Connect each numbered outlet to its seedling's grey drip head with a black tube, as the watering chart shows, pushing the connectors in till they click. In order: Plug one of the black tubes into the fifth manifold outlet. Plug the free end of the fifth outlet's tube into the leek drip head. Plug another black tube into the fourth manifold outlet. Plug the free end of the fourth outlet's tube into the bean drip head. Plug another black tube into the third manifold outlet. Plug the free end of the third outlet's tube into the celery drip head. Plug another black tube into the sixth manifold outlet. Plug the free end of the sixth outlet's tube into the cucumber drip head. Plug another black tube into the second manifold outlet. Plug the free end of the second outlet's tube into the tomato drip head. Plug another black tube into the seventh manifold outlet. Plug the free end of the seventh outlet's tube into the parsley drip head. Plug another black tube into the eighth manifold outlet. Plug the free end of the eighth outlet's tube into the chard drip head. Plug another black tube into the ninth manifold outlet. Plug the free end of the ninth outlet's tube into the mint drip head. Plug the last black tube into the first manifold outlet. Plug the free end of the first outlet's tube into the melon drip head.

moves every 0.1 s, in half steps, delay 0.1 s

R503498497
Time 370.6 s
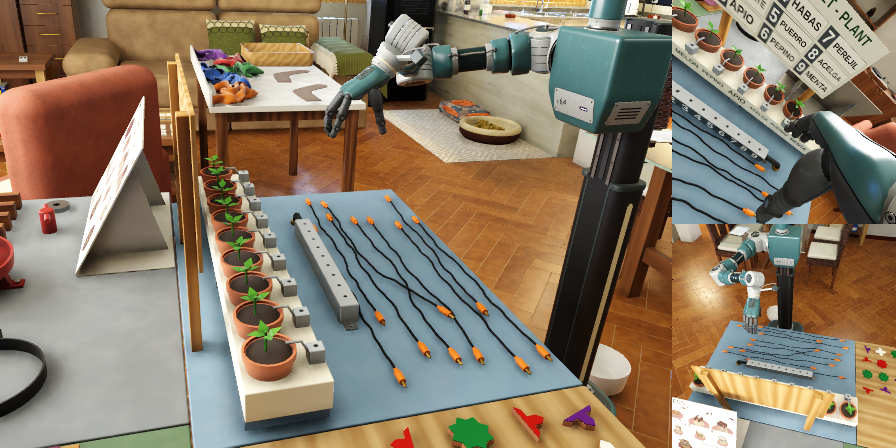C525 R520585558500600500406500467096t515488623i521606624m504606625r487607622l472604602e560563644

B501503500
B504512500
R503500497 B509524500
B514535500
B517545501
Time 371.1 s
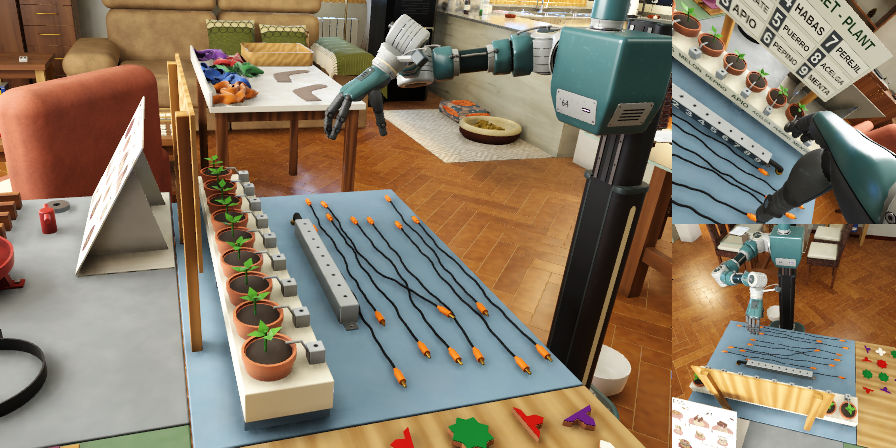C525 R520585549500600500406500467096t515488623i521606624m504606625r487607622l472604602e560563634

B520553501
B521558500
B522560500
B523561500
B522559500
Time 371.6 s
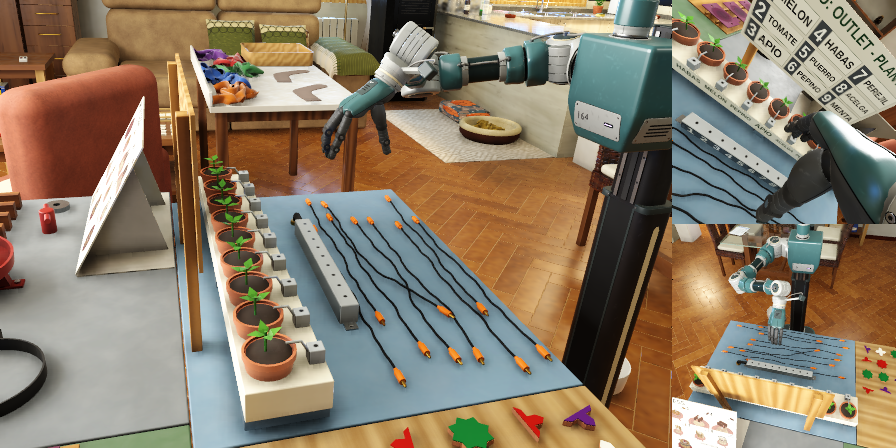C525 R519585516500600500406500467096t515488623i521606624m504606625r487607622l472604602e559563602

B520555500
B518548500
B515539500
B511529500
B507518500
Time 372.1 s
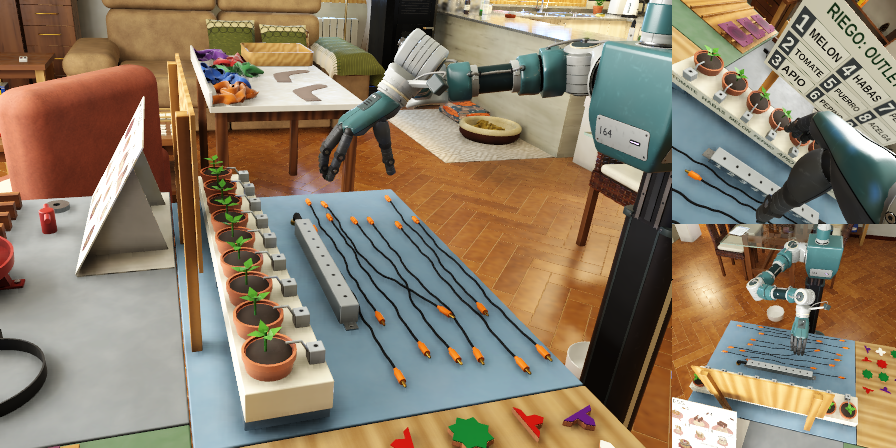C525 R519585490500600500406501467096t515488623i521606624m504606625r487607622l472604602e558563577

hold
hold
hold
hold
hold
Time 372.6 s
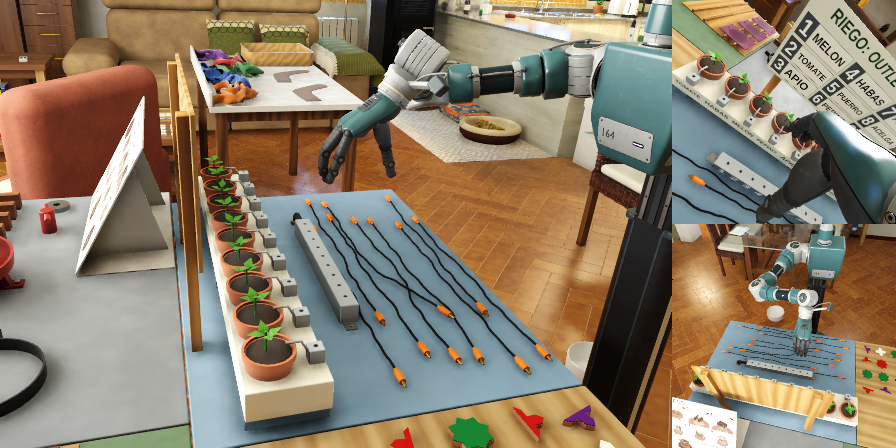C525 R518585490500600500406500467096t515488623i521606624m504606625r487607622l472604602e558563575

hold
hold
hold
hold
Rm500498500
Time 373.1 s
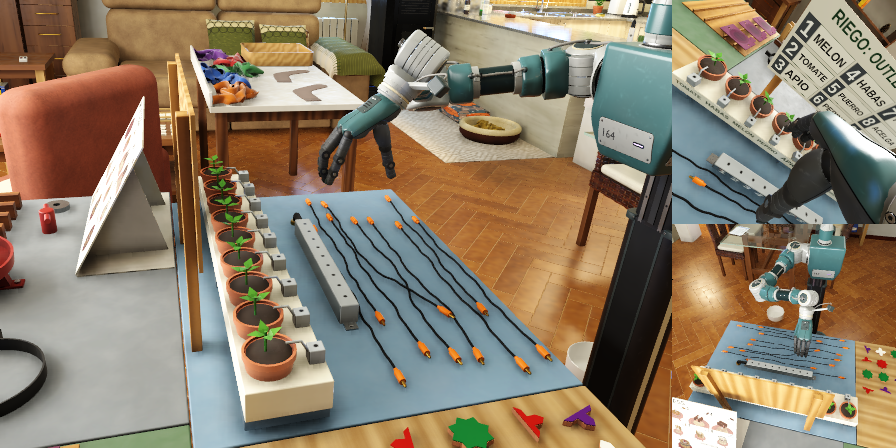C525 R518585489500600500406500467096t515488623i521606624m504606625r487607622l472604602e558563575

Ri498500500m500481499r500489501l500498501
Ri496500500m500456485r500458494l502476507
Ri495500500m502445462r502437467l506446496
Rm502459456r503449447l507439468
Ri498500500m502483469r502477457l505462455
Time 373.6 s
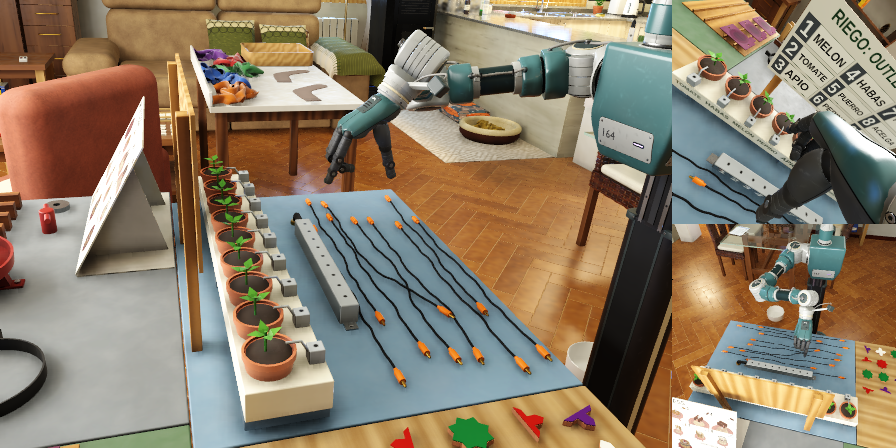C525 R518585489500600500406500467073t515488623i516605624m505548591r489543590l477550597e558563575

Rl501489465
Rm500499494r500500496l500500486
Ri500499500m500500496r500501495l500501494
R507500505502494499500t500506501i500494501m500500497
R511504517502486496500t500511501i500489501
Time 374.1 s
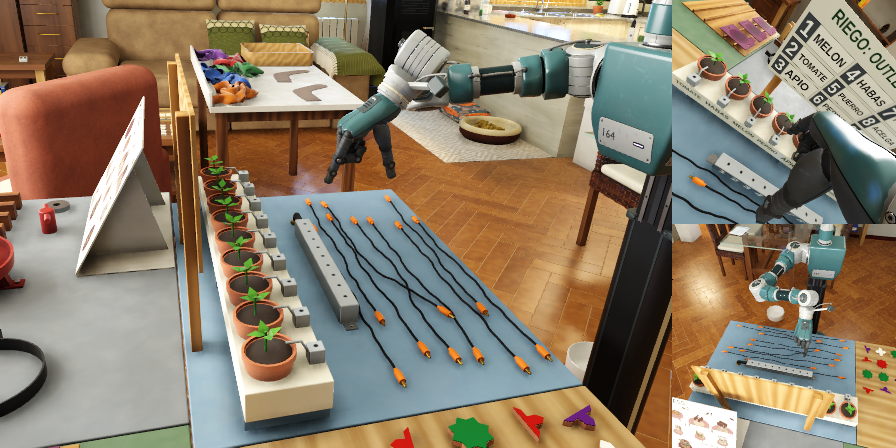C525 R519585489501600501406501465069t515489623i516603624m506544575r490540567l478539561e558563575

R517506530501478494500t500512501i500486498
R520508540502470493500t500511499i500486492
R523510543502464490500t500511493i500486484
R523510543502464490500t500512485i500489485
R524510545502464490500t501511484i501490491
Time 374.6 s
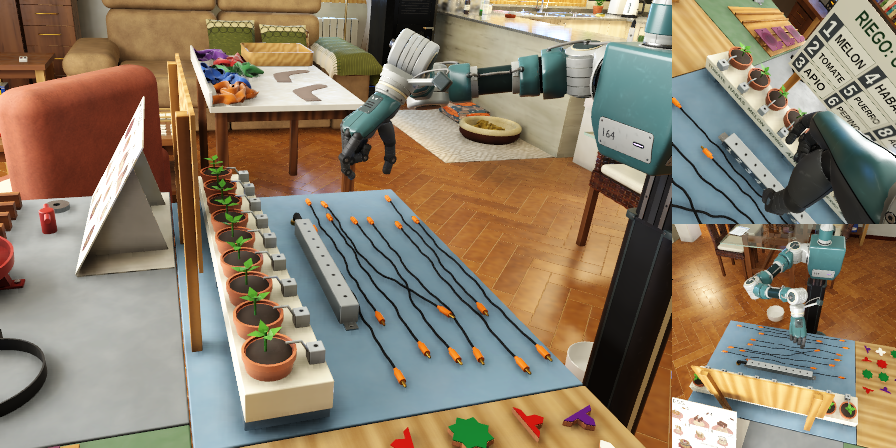C525 R524588500507600504419508441036t516510618i516579610m506544575r490540566l478539560e561565588

R524510545504464489500t501509489i502490498
R524510545504464489500t501512495i501489500
R524510545502464490500t501510498i501495500
R526510544502464490500t501509500i500498500
R526510544504464489500t500501499i501495498m500500498r500500499l501500499
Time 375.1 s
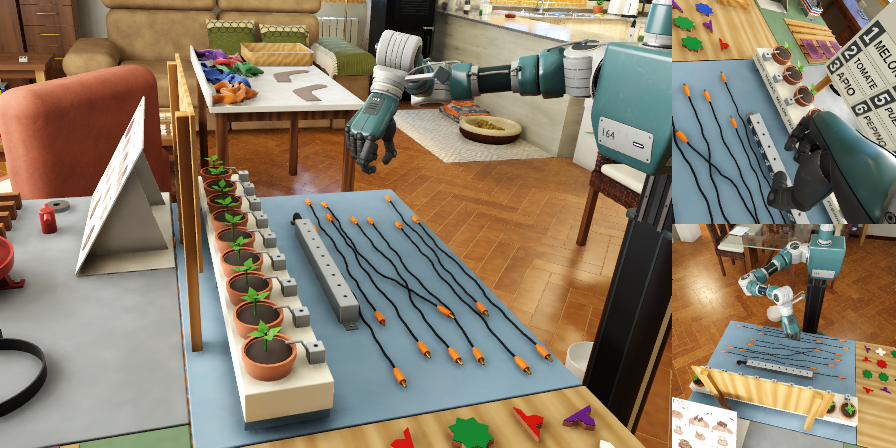C525 R530590512514599510444516418015t517525607i517567608m506544575r490540566l478539560e566566599

R524510545504464489500t499496500i500497500m500500499r501500500
R524510545502464490500t500500499r501500500
R524510545502464490500t501503500m500500501r500500501
R526510544505464491500t501504500r499500500
R526510544505464491500t500502500i500497499
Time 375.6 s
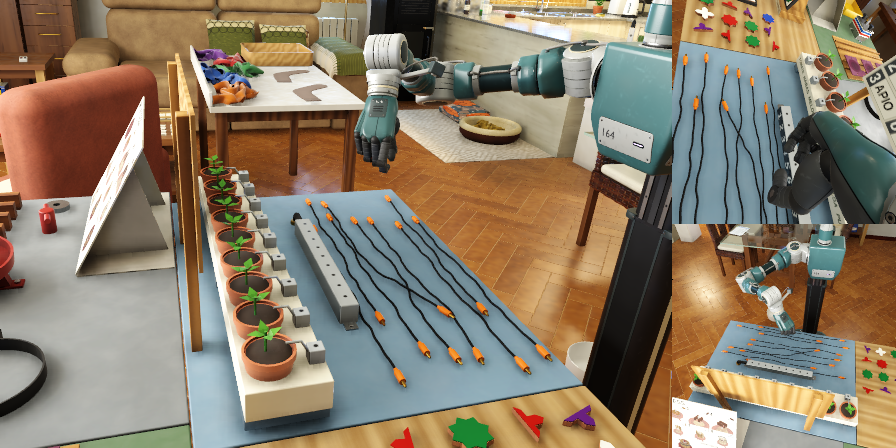C525 R536593525518597518476522405012t518527606i518565608m506544574r490540566l479539559e570567606

R526510544504464489500t500508497i501491496m500500498r500500497l500500498
R524512545502464490500t500502500i500501500m500500501r501500500l500500501
R524512545502464490500i499503501m500500501r500500501l500500501
R526512544504464489500i499505502e509498514
R524514542504464489500e507496512
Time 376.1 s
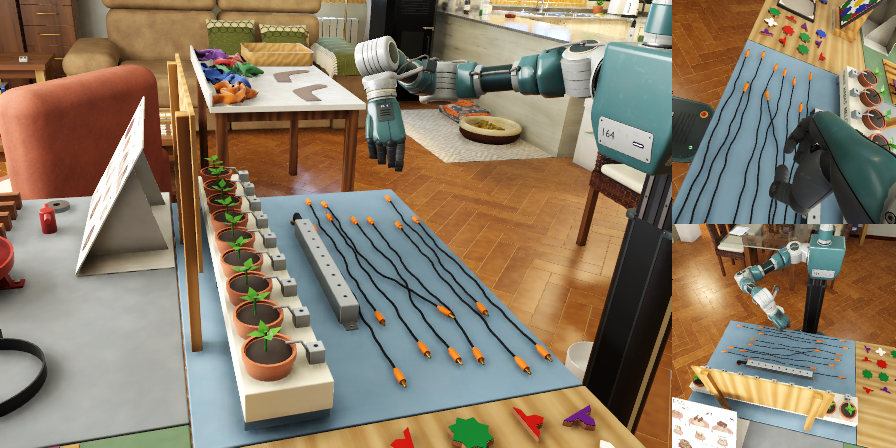C525 R542597538519594527511526404009t518530606i518564608m506544574r490540566l479539560e573567611

R524516542505464491500
R526520541505464491500
R525524539504464489500
R522526539502464490500
R521528537502464490500
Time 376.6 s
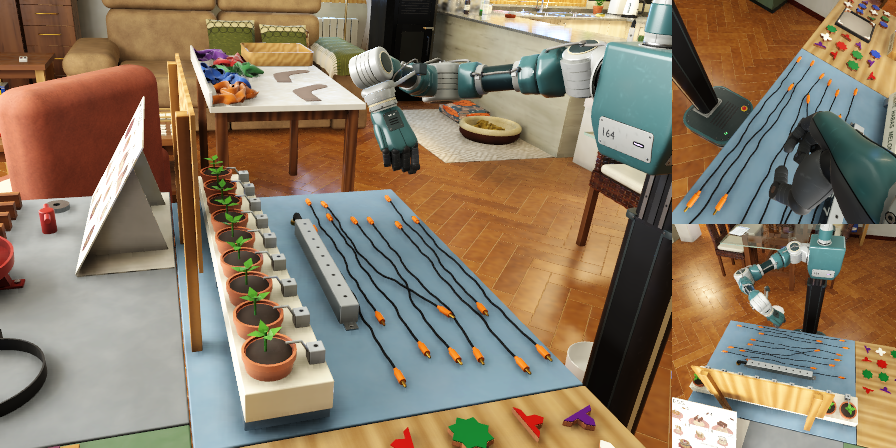C525 R547602550516592536544526414009t518530606i517565608m506544574r490540566l479539560e575568614

R523528538504464489500e504492507
R523528538505464491500e503486510
R521528537504464492500e503484510
R522530536502464490500e503484510
R523528538502464490500e502482509
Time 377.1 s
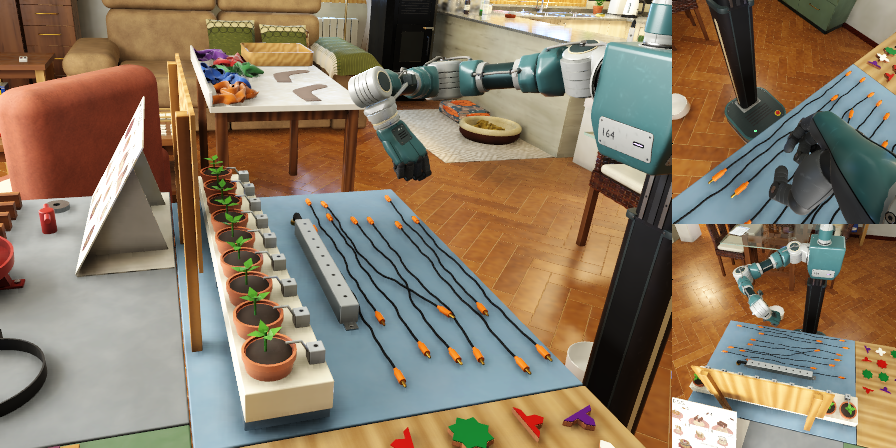C525 R552610560511590543573522435009t518530606i517565608m506544574r490540566l479539560e576565616

R523528538505464491500e502482509
R522528539505464491500e504486507
R522528539502464490500e504486507
R523528538502464490500e504488507
R523528538504464492500e504488507
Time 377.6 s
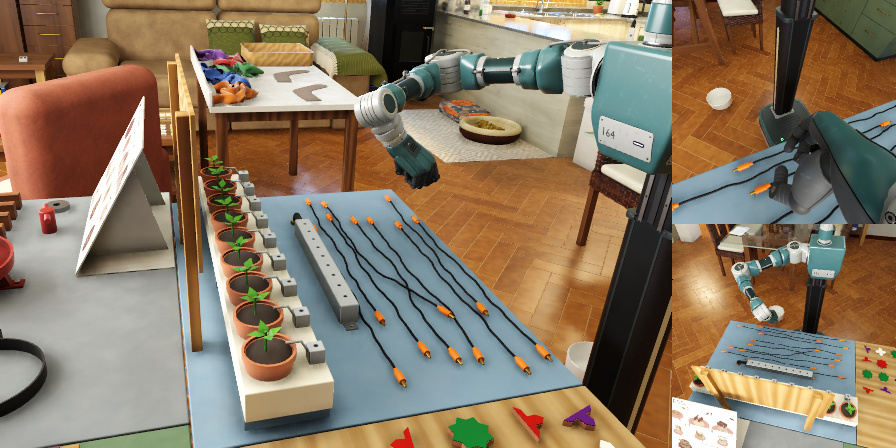C525 R557618571504587548592516464009t518530606i517565608m506544574r490540566l479539560e577561619

R523528538504464492500e502486506
R522528539502464490500e504494505
R522528539504464489500e504496505
R523530538504464489500e503496503
R521532535504464492500e505500506
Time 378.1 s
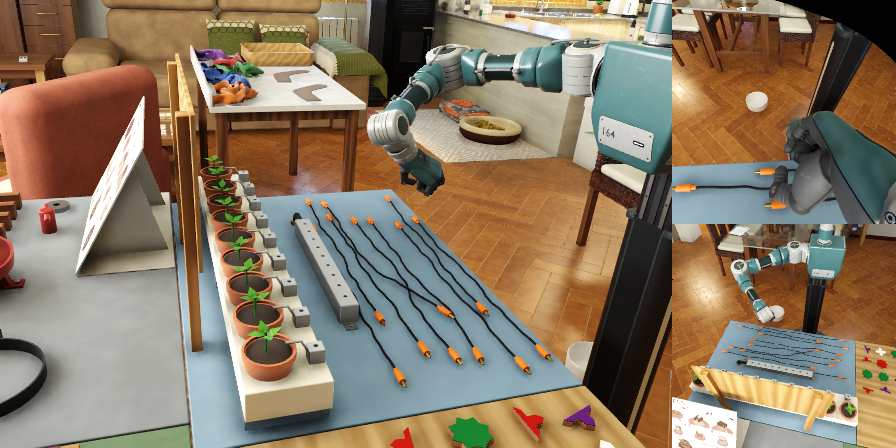C525 R562626582495586551600508497009t518530606i517565608m506544574r490540566l479539560e578559620

R517538527504464492500e503506503
R514548520504466492500
R509548511502472493500
R505542503501480494500
R503528500502488496500
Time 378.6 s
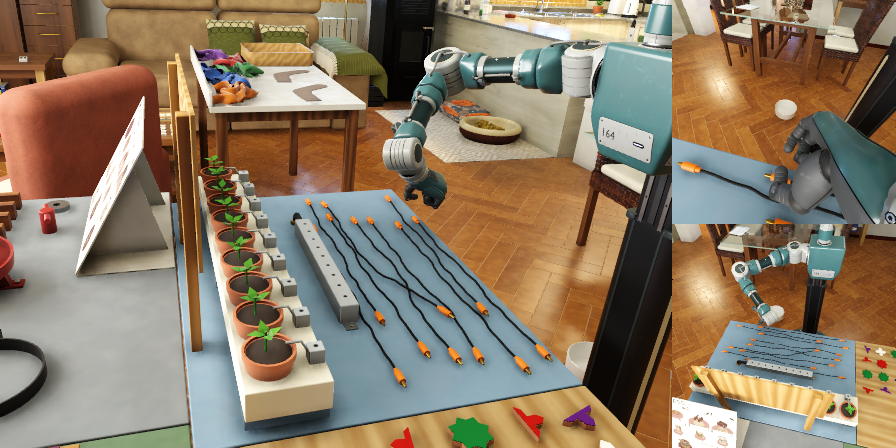C525 R564638587487586550597501524009t518530606i517565608m506544574r490540566l479539560e577562619

R503512500502494499500
hold
hold
R503498497
hold
R500500497
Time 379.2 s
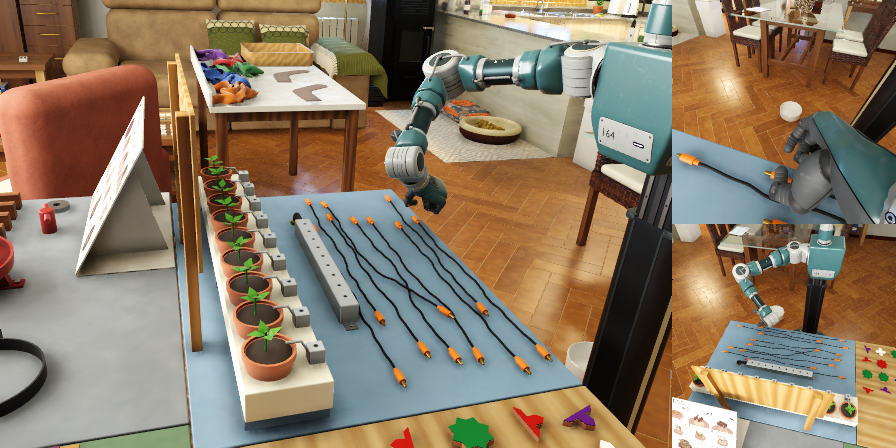C525 R564640587486586550596500527009t518530606i517565608m506544574r490540566l479539560e577563618

R500512497
R500524497500502500500
R499534498
R499538498498502501500
R504534499
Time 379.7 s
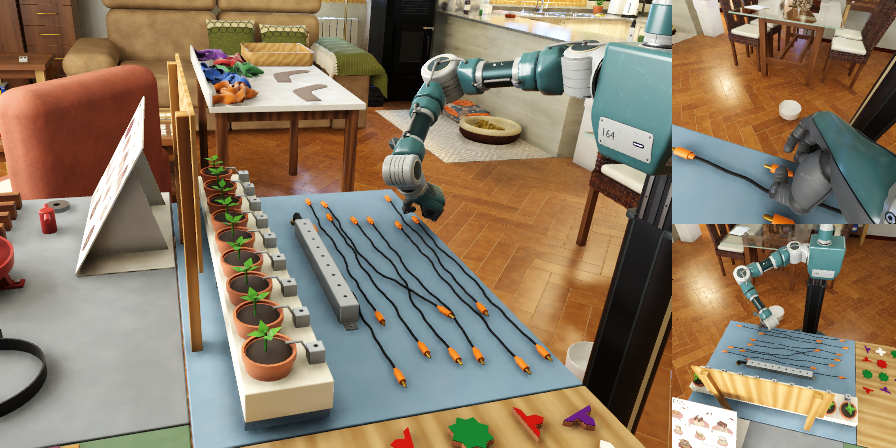C525 R564647587487586550597500526009t518530606i517565608m506544574r490540566l479539560e576566616

R508526501
R513518500500500500500
R516510500
R511504501
hold
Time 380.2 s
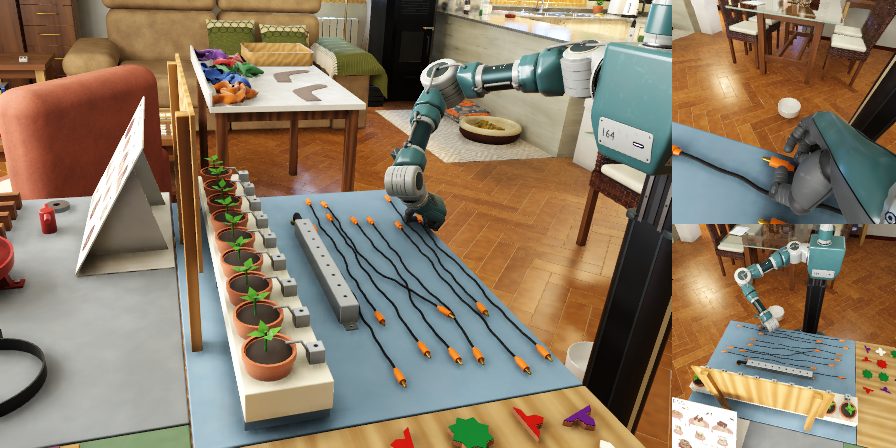C525 R566651588487586550597500525010t518529606i517565608m506544574r490540566l479539560e576568615

hold
hold
hold
hold
R503498497
hold
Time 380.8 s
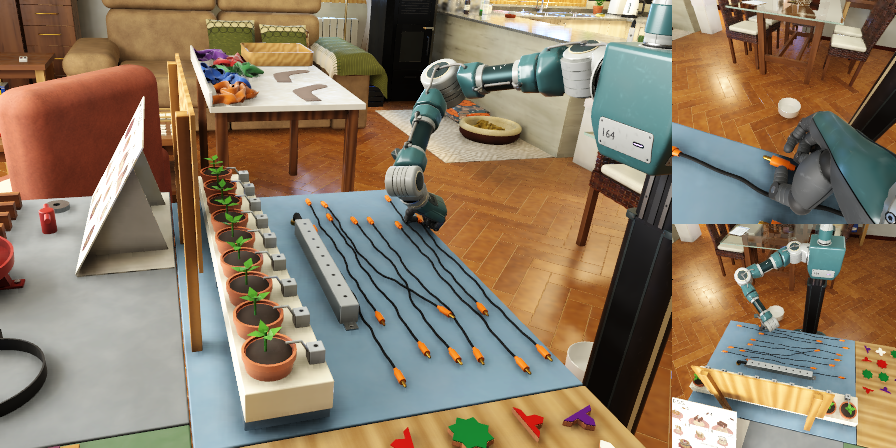C525 R566651588487586550597500525010t518529606i517565608m506544574r490540566l479539560e576568615

hold
hold
R504500499
R504502499
R503504500
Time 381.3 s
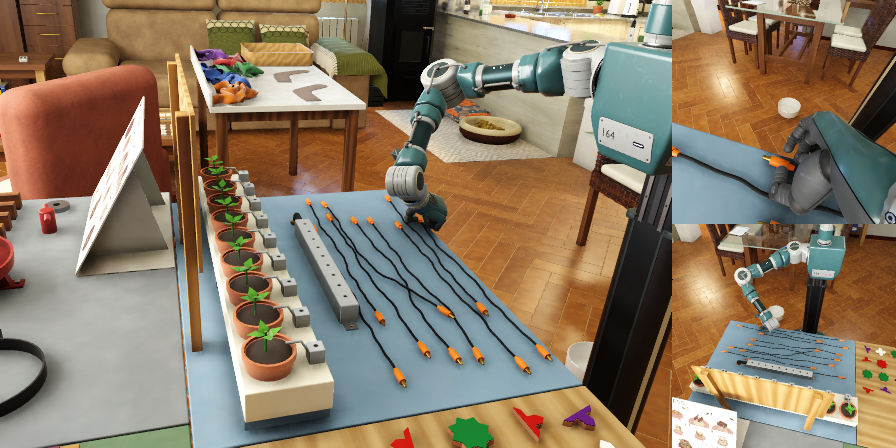C525 R566652588487586550597500525010t518529606i517565608m506544574r490540566l479539560e576568615

R502506499
R502506499
R502506499
R503498500
hold
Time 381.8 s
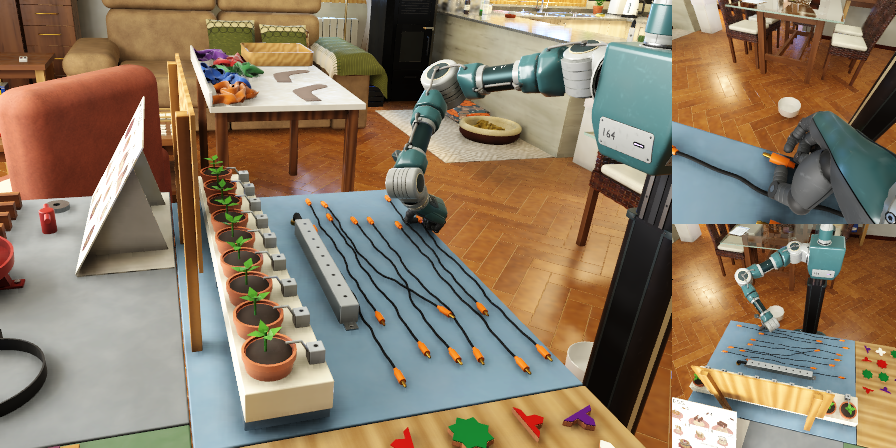C525 R566652587486586549597501525009t519530606i517565608m506544574r490540566l479539560e576569615

Rt498499501
hold
hold
hold
Rt500505500i501495500
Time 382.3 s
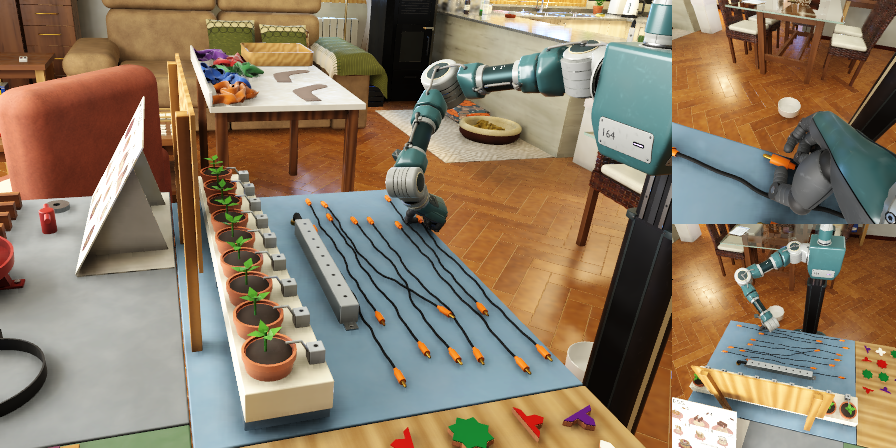C525 R566652588487586549597500525010t518529607i517565608m506544574r490540566l479539560e576569615

hold
R502500499i501495500
Ri500495500
Ri500495500
Ri500497500
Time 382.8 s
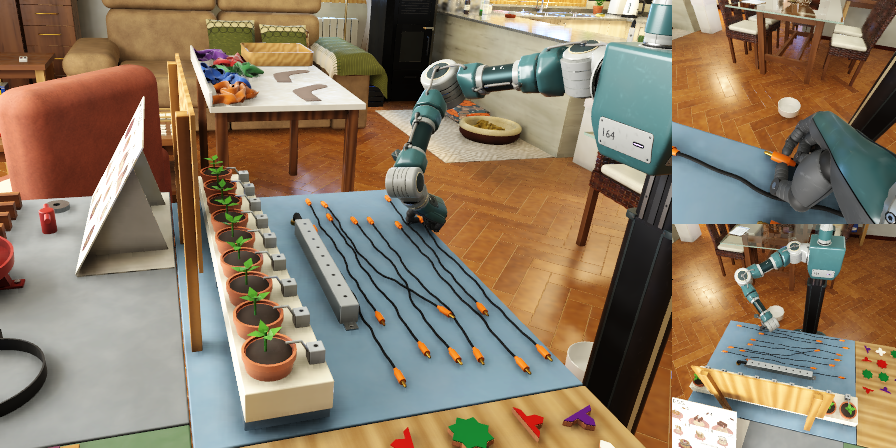C525 R566652588487586550597500525002t518533607i518558608m506543574r490540566l479539560e576569615

Rt500505497i501494496m500500499r500500498l500500499
Rt501512493i503488492m500500497r500500497l500500497
Rt501515491i503486490l501500497
Rt501509495i502490494m500500497r500500497
R500486497498504504500t501507497i502491496m500500497r500500497l501501497
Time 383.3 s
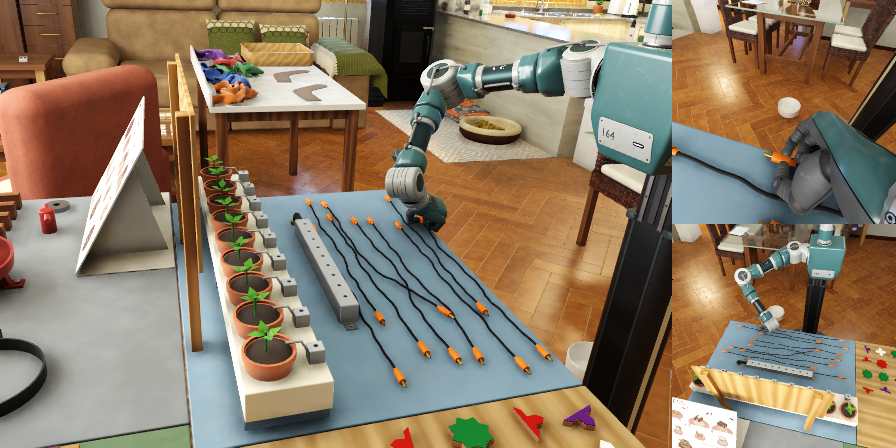C525 R566652588487586550597500525000t518535605i519556607m506544571r490540563l479539557e576569615

R499466496494510508500m500500497
R494456489489514515500m500500497r500500497l500500498
R483458480487520519500t501508496m500500497r500501497l500500498
R477462472484524521500
R475464469482524522500m500500497r500501497l500501498
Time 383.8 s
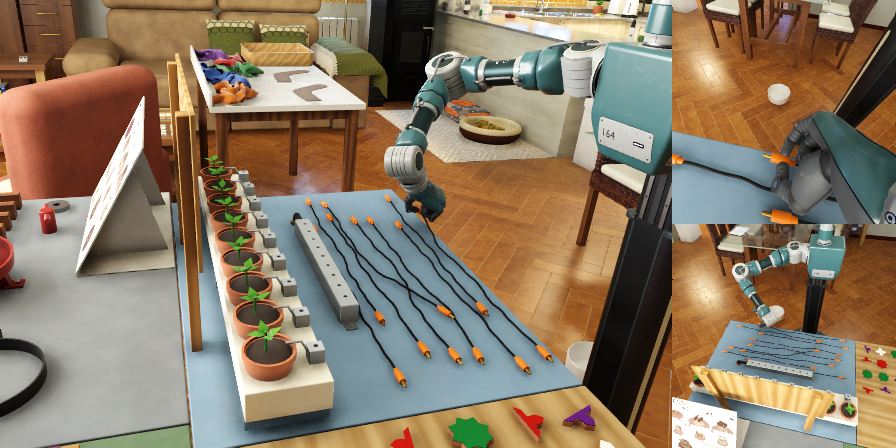C525 R563643583482589543598515510000t518535606i520556608m506544566r490541559l479540553e580563621

R475466469482524522500
R473466468482524522500
R473466468482524522500m500501498r500501499l500501499
R475466469482524522500
R475466469482524522500
